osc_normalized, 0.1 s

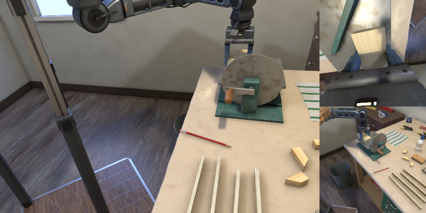R 745 -354 121, 0 0 -100, -70 71 0, 69. Camera 107 -1017 548, 33 75 -57, 88 -46 -11

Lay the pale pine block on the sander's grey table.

[0.000, 0.001, -0.004, 0.000, 0.000, 0.000, -0.88]
